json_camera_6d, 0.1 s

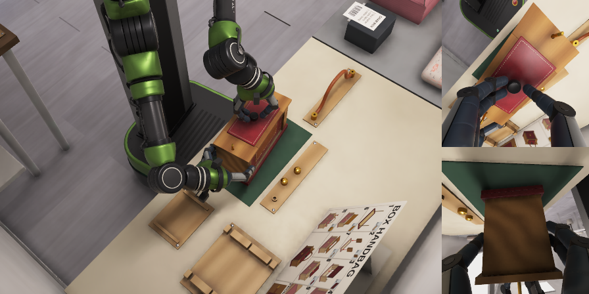R 32 35 1329, 45 -31 84, -85 -44 29, 94, tips 0 -55 146, 12 56 147, -12 56 147. L 89 -86 1297, 4 50 86, 100 -4 -3, 24, tips 0 21 146, 12 -20 147, -12 -20 146. Base. Camera 2039, -4 -50 -86
{"right": {"position": [0.032, 0.035, 1.329], "rotation": [-0.277, 0.843, 0.461, -0.849, -0.439, 0.293], "gripper": 0.094, "thumb": [0.000, -0.055, 0.146], "index": [0.012, 0.056, 0.147], "middle": [-0.012, 0.056, 0.147]}, "left": {"position": [0.089, -0.086, 1.297], "rotation": [-0.018, -0.862, 0.506, 0.999, -0.036, -0.027], "gripper": 0.024, "thumb": [0.000, 0.021, 0.146], "index": [0.012, -0.020, 0.147], "middle": [-0.012, -0.020, 0.146]}, "base": [0.000, 0.000, 0.000]}

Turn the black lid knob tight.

{"right": {"position": [0.032, 0.035, 1.329], "rotation": [-0.276, 0.844, 0.461, -0.850, -0.438, 0.293], "gripper": 0.080, "thumb": [0.000, -0.045, 0.147], "index": [0.012, 0.047, 0.148], "middle": [-0.012, 0.048, 0.148]}, "left": {"position": [0.089, -0.084, 1.300], "rotation": [-0.016, -0.863, 0.505, 0.999, -0.035, -0.028], "gripper": 0.025, "thumb": [0.000, 0.022, 0.146], "index": [0.012, -0.020, 0.147], "middle": [-0.012, -0.020, 0.147]}, "base": [0.000, 0.000, 0.000]}
